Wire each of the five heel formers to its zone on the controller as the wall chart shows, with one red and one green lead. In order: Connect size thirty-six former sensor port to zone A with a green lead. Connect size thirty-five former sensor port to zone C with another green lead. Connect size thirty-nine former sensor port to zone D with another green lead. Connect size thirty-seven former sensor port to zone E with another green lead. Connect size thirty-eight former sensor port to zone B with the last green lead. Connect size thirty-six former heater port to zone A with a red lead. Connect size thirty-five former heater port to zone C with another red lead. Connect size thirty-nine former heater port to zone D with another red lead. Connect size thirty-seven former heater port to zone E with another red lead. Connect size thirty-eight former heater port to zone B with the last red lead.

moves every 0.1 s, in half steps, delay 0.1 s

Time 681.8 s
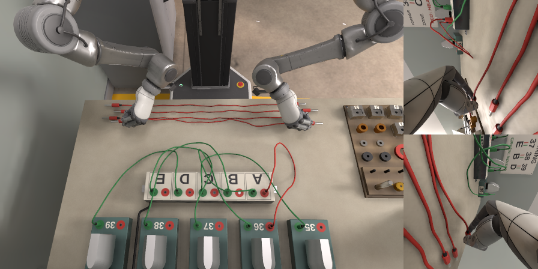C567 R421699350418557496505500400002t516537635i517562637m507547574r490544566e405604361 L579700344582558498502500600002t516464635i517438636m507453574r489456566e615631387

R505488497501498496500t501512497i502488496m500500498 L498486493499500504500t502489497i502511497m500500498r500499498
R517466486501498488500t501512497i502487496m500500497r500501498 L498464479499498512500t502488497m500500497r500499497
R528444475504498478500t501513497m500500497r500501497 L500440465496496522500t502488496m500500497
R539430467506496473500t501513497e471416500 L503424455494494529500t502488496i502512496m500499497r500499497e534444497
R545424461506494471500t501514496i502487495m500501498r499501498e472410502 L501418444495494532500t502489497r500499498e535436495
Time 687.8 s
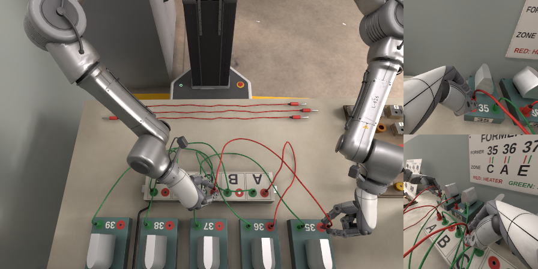C567 R496686284555581520535499406002t516537635i517562637m507549568r489547560e416594355 L576689259443581483468497595002t516462634i517438636m507451568r489454561e610623377

Lt505489497
Rt501511497i502488496m500500501r500499501 Lt503494498i501506498
Rt501506498i501494497m500499505r500498504 L497496503t500499500i500501500
R500496508t500499499i500503499m500497507r500497508 L497494503t500501500i500499500
R500494508t499497499i499506499m500499510r500498510 L497492503
R500490508t499496499i499506499 L497488503t500501500i500499500
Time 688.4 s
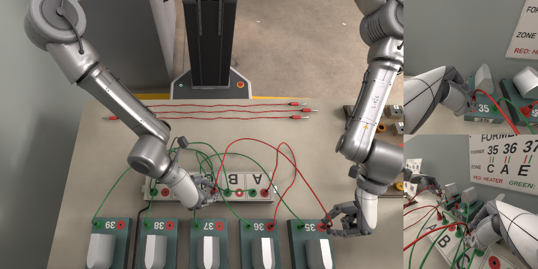C567 R496685284555581520535499406004t516535634i517565636m507546575r489544568e415594355 L576688259443581483468497595005t516464635i517436636m507451568r489454561e610623377

R500486508m500501505 L494484505
R500486508t500499500i500501500 L494482505t499504500i499496500
R502486509 L496486505i499495499m500502504r500502505
R502490509 L496490505i499497499m500501504r500503507
L497494503m500501508r500503507
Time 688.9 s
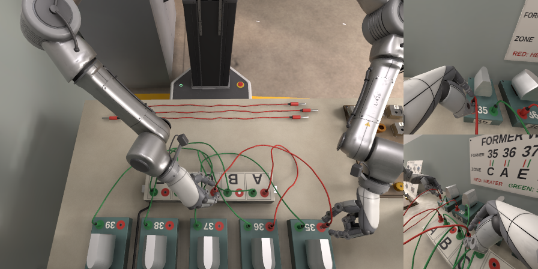C567 R497683285555581520535499406008t516533634i517568635m507547580r489544571e414593356 L575686259443581483468497595010t515468635i516432636m507453571r489456565e612622378

R500498508 L497496503t500499500m500500504r500501506
Lt500498500
Lm500500502
hold
Ri500499500 Lt500497500i500502500m500500505r500500501
Rt500504500i500496500 L498496506t501494500i501505500
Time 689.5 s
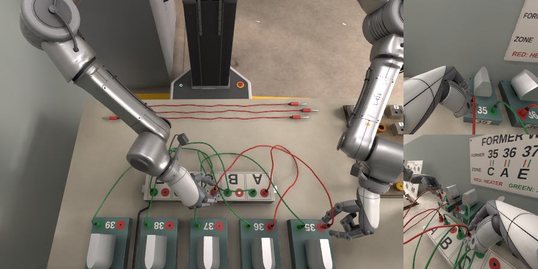C567 R497683285555581520535499406008t516533634i517568635m507547580r489544571e413593356 L575685259443581483468497595008t516466635i516432636m507453577r489457571e612622378

R499496504i500496500 L500494506t501494500i501505500
Rt501504500i501495500 Lt501494500i501506500
Rt501503500i501495500 L501496504t501494500i500505500
Rt500503500i500495500 L499498504t501494500i500505500
R500500508t500503500i500495500 Lt500497499i500503499
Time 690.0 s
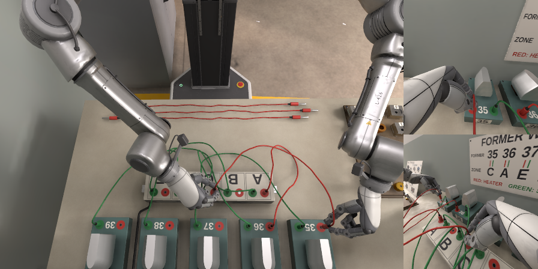C567 R497682284555581520535499406000t517538634i518561636m507547580r489544571e414592355 L576685260443581483468497595000t517459635i517438636m507453580r489457571e612622378

Rt500503500i500495500 L495500503t500494497i501507497m500500499r500500498
R498504506t500502499i501497498 L496502501t501489495i502511495m500500496r500500497
R498508506t500506498i501493497m500500497r500500497 L496504501t501486495i502513495r500500497
R498510506t501509497i502492496 L497508503t501486496i502513496m500500497r500500497
R498512506t501510497m500500496r500500497 L497510503t501486496m500500497r500500497
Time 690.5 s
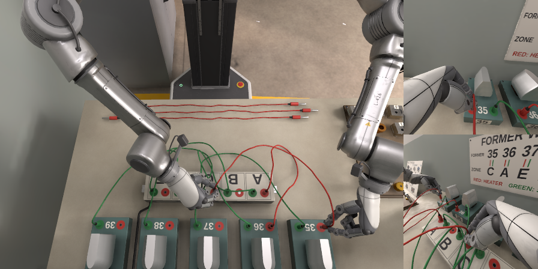C567 R497683284555581520535499406000t517539634i518559635m507547578r489544569e415592355 L576686259443580483468498595000t517458634i517440635m507453576r489457568e611622378

R498512506t501511497i502489496m500500497r500500497 L497512503t501486495i502514495m500500497r500500497
R498514506t501511496i502488495m500500497r500500497 L497514503t501486495m500500497r500499497
R498514506t501511496m500500497r500500497 L497512503t501486495m500500497r500499497
R498516506t501511497m500500497r500501497 L499514504t501485495m500500497r500499497
R500518506t501511497i501488496m500500497r500501497 L499518504t501485495m500500497r500499497
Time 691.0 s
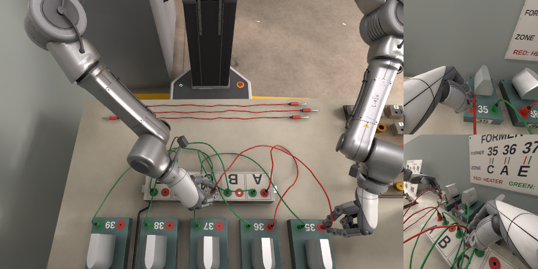C567 R496685284555581519535498406000t517541633i519558635m507547573r489544565e417594355 L576688259443580483468498595000t517458635i517440635m507452571r489456563e610623377

R501522504t501511497m500500497r500501497 L499520504t501485495m500500497
R499524504t501510497m500500497r500501497 L499522504t501485495m500499497r500499498
R501522504t501511496m500500497 L499526504t501485495r500498499
R501522504t501511496i502487495m500501497r500501498 L497524503t501485495
Rt501509497i502490496r500501499 L499520504t501485495
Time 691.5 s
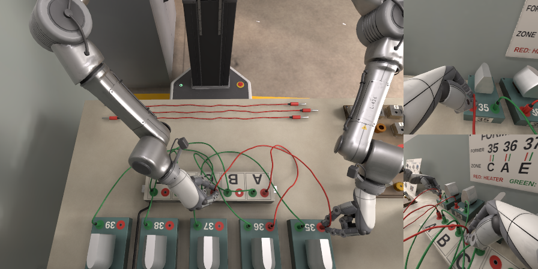C567 R497688284555581519535498406000t517540634i518558635m507548569r489546561e418595355 L576690259443580483468498595000t517458635i517441635m507451568r489453560e608624377

Rt500506499i500494498m500500501r500500501 L499520504t501485495
Rt500506499i500493498m500499503r500499503 Lt501485495
Lt501485495
Rm500500503r500499503 Lt501485495
Lt501485495
Rt500506498m500500502 Lt501485495
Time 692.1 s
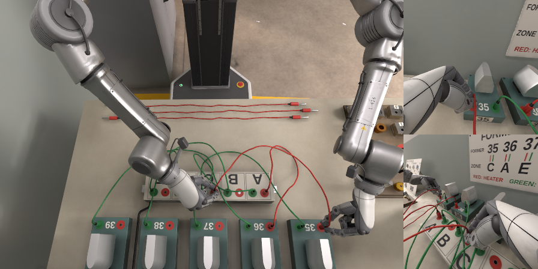C567 R497688284555581519535498406000t517540634i518558636m507548572r489545564e419595355 L576691259443580482468498595000t517458635i517441635m507451568r489453560e608625376

R500516506t500504499i501496498m500500502r500499502 L499516504t501490497i502508497m500500502r500501502
R500512506t500498500i500503500m500500502r500499504 L499512504t500500499i500499499m500503505r500501505
R500508506500500500500t499494500i499508500m500500502r500499506 L499508504t499507499i499493500m499501510r500503509
R500504506t499493500i499509500m500500502 L499504504500500500500t498509500i498492501m499501506r500501506
R498500506t499492501i499509500m500500502 L498498506t498509500i498491501m500500503r500501505
R498488506i499504500m500500502 L498486506498500499500m500500502r500501503
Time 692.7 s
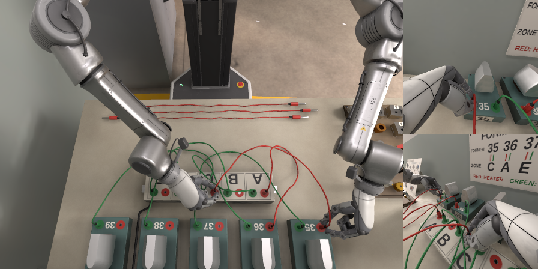C567 R497688284555581519535498406006t516535634i517566635m507548575r489544570e417596355 L576692259443580483468498595006t516465634i517434636m507453576r489456569e609625377

R486468506t499497501i499501500m500500502 L509466511t500501500i500499500
R472448504i500499500m499500502 L520446518t500499500m500500502
R461440512498502506500t500499500m499500502 L519436528500502494500m500500502e543466517
R457444525499502512500t500502499i500499500m500500502 L514438539502502486500e546464522
R450452542498504522500m500500502 L500442550504504478500
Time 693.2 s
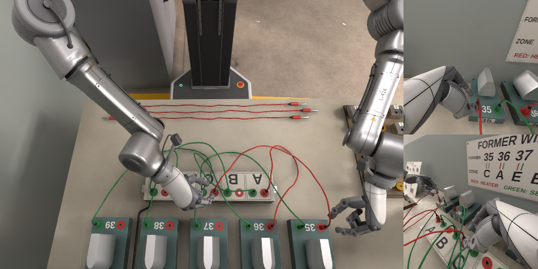C567 R490678284553583518534499406011t515531635i517568635m506547578r489544571e404590358 L580681263446582483468500595009t516467634i517431636m507453579r489457571e620619383

R449458554495506532500 L490450557504506470500
R444460559494506534500t500501500 L486454565506508464500
R445464561494506534500 L486458569506508464500
R444472565496506536500 L485464573506508464500
R439478568496506536500 L484472577508506465500
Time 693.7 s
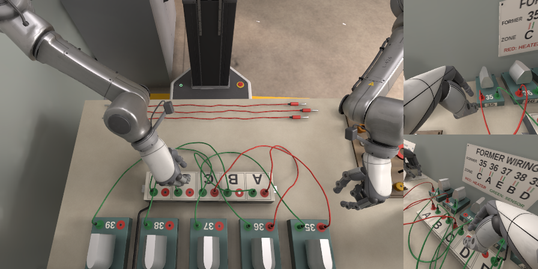C567 R474667298527596510528503404008t516533634i517568635m507547580r489544571e385586368 L579668280473595488474505596009t516467634i517432636m507453580r489457571e630610390

R438488565496506536500e477454514 L484480577508506465500
R440498564498506537500e487462509 L483490574508508465500
R442508563497506539500e494476505 L482500570509508463500e498486491
R442516563497506539500e497486503 L482510570509508463500e493492488
R438522563497506539500e498494501 L483518572507508462500e491502489
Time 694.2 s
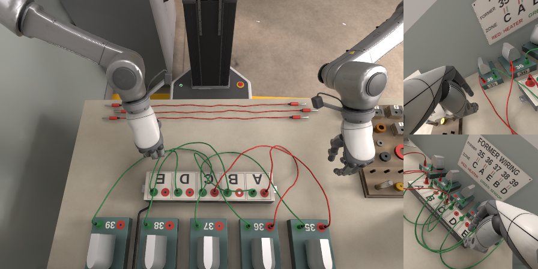C567 R458665313497600505520505402008t516533634i517568635m507547580r489544571e379579372 L577665298502600493481507598009t516467634i517432636m507453580r489457571e632606392

R435528569497506539500e496500501 L484524579507506462500
R434530570497506539500e501506498 L483526580509506463500
R432530570497508539500e501516496 L483528580509506463500
R432532570495508538500e506522495 L483528580509506463500
R435534569495508538500e508528494 L483528580507506462500
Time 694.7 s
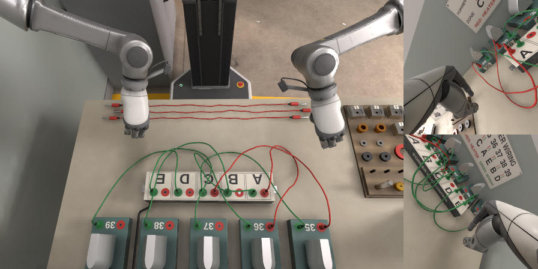C567 R437672332461592501510505401008t516533634i517568635m507547580r489544571e377582374 L574671321538592497490507599009t516467634i517432636m507453580r489457571e629611389

R440532564497508539500e516534488 L483530572507508462500
R446532557497508539500e524534482 L486530565509508463500
R450538550498506537500 L487534559509506463500
R456544546499506533500 L488540555507504467500
R459548542499506525500 L488544551505504474500e458522471
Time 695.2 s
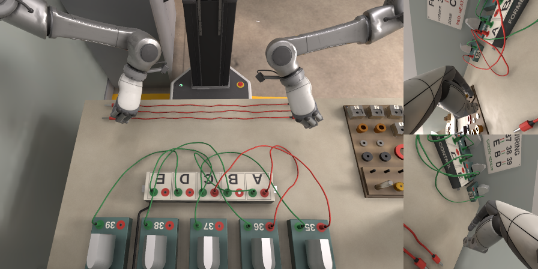C567 R422679346435576500503502400008t516533634i517568635m507547580r489544571e380590372 L572678338564577498497505600009t516467634i517432636m507453580r489457571e622619386

R462546537499504518500 L488546549504504480500e449460431
R465546534499502516500 L493548546504502485500e431426405
R469550529498502514500 L497550539504500485500e419444414
R474552526498502514500 L499550533504500485500e417472434
R477546521498502514500 L498544529504500487500e428492454
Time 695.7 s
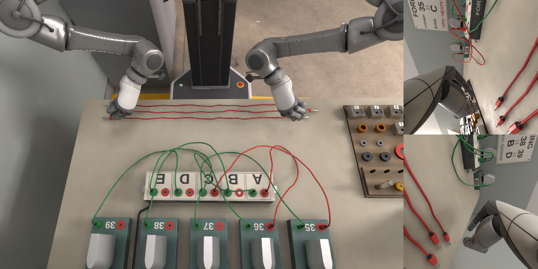C567 R412691355423564501499501400008t516533634i517568635m507547580r489544571e383603372 L570691350578563498502502600009t516467634i517432636m507453580r489457571e606613369

R485534516499502510500 L500534521503500490500e446502472
R493516510 L499518512e472504488
hold
hold
hold
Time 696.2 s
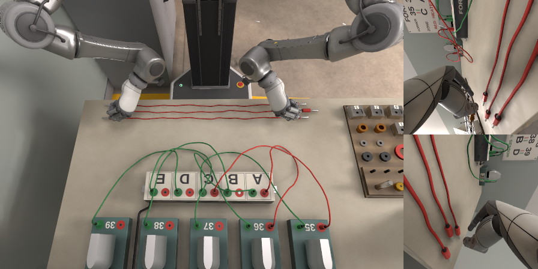C567 R408699358418558502498500400008t516533634i517568635m507547580r489544571e385610373 L570698354582557498502500600009t516467634i517432636m507453580r489457571e595612363

hold
hold
R502498499 L502498501
R503498497 L504500501
L504500501
hold
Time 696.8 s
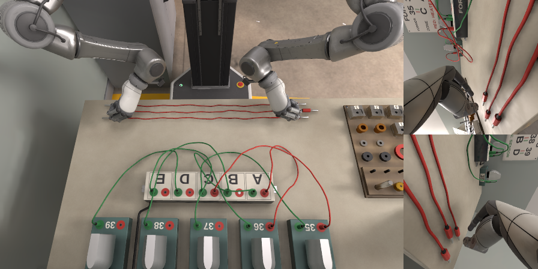C567 R409699358418558502498500400008t516533634i517568635m507547580r489544571e386610373 L571698354582557498502500600009t516467634i517432636m507453580r489457571e595612363

hold
R499514502
R500528500499500502500 L499502502
R500532500 L500514500
R501526498 L501528498
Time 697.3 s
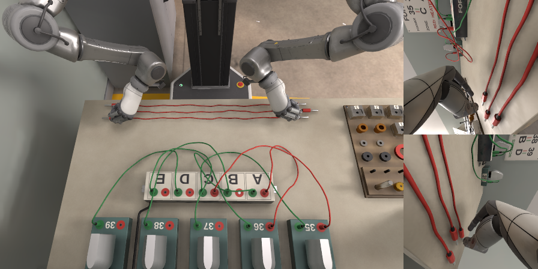C567 R408704357418557502498500400008t516533634i517568635m507547580r489544571e387614373 L571700354582557498502500600009t516467634i517432636m507453580r489457571e595613363

R500516492 L501532498
R500504485e509494492 L500528500
R499498487 L499516498
R500498492 L500506494
R501502498 L501504498
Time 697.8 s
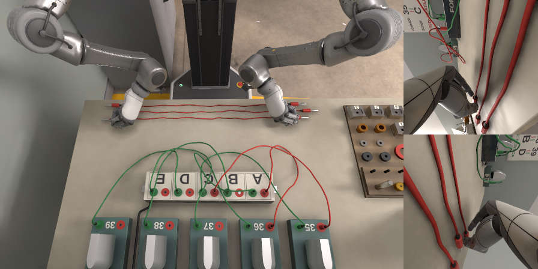C567 R408706354418557502498500400008t516533634i517568635m507547580r489544571e388614372 L571706353582557498502500600009t516467634i517432636m507453580r489457571e593617364

R502506501 L500506500
R501508502 L501508502
R499508502 L501506502
L501506502
hold
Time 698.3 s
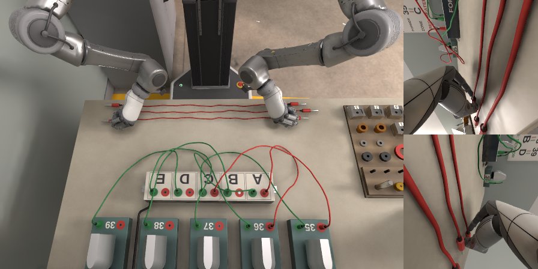C567 R408707354418557502498500400008t516533634i516568635m507547580r489544571e389615372 L571707352582557498502501600008t516467634i516432636m507453580r489457571e593618364

hold
Rt500503500i500497500 Lt500497500i500504500e495498496
R499504504t501504500i501496500 L501504504t501496500i501506500
Ri501495500 Li501506500
Rt501505500i501494500 Lt501495500i501509499
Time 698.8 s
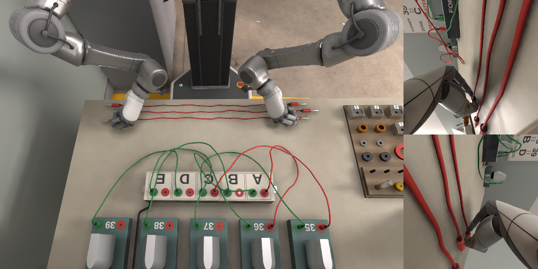C567 R408707354418557502498500400008t516534635i516567636m507547580r489544571e389615372 L570707352582557498502501600007t516466635i516433637m507453580r489457571e592617364

Rt501506500i501493500 Lt501494500i501510499
R498502506t501506499i501492499 L503502505i502511499
R503490505t501508499i501490499 L499490504t501493499i501510498
R505476504t500503499i501493499 L495476503t500495498
R508462502t501507498i502491497m500500499e498476493 L493462504t501490497i502511496m500500498r500500498
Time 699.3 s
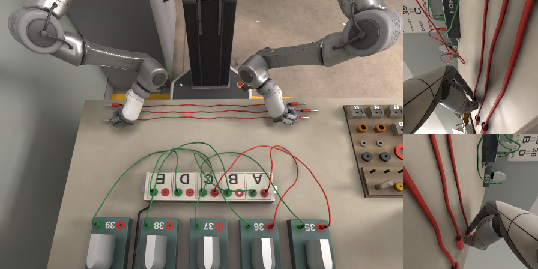C567 R409705354418557502498500400002t516537635i517563637m507547580r489544571e388614372 L570705353582557498502500600002t516464635i517438637m507453580r489457571e593616363

R509460505t501509497i502490496m500500496r500500497e500476492 L492462506t501490497i502510497m500500496r500500497
R507474504t501509497i501493497 L494476505t501491498i501508498r500500497
Rm500500497r500500497 Lm500500497r500500497
Rt501508498m500500497r500500497 Lt501492498i501509497m500500497r500500497
Rm500500497 Lr500499497
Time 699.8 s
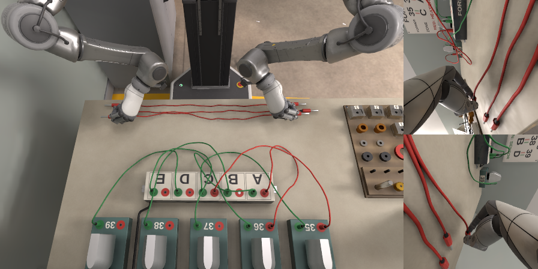C567 R410699354418557502498500400002t516537634i517562636m507548575r489544567e388610371 L569700353582557498502500600002t516464635i517438637m507453575r489457567e594613363

R500494500498500499500t501509498i502491497m500500497r500501498 L498496499t501490497i502511496m500499498
R501476488494504492500t501511497i502489497m500500497r500501497 L488478492502502507500t501488496i502512496m500500497r500499498
R504454472492508483500t502512497m500500497 L474458482504504516500t502488496m500500497r500499497
R506436458490510476500t501512497m500500497r500501497e470440504 L464442473504504522500t502488496m500500497e516438488
R507426448487512473500t501511497i501488496m500500497r500501498e467432507 L457432467505504526500t502488497i502512496m500499497r500499497e518426488
